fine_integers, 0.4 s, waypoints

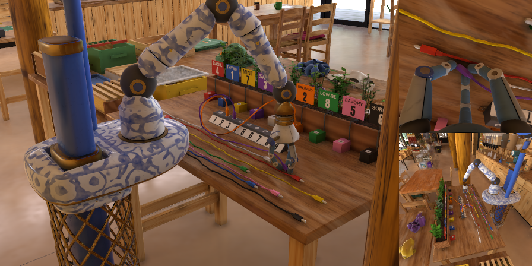R 429 -270 836, -1 -6 -100, 22 97 -6, 22, tips 0 -29 148, 12 7 147, -12 6 147. Base. Camera -537 -1203 1505, 52 77 -38, 82 -57 -4
42909,-26954,83643,-3454,-31187,960,2173,0,-2916,14758,1191,687,14679,-1204,650,14670,0,0,0

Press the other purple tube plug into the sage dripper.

42939,-26457,83874,-3327,-29523,8244,1942,0,-3167,14610,789,530,14502,-1112,743,14645,-10,-15,0
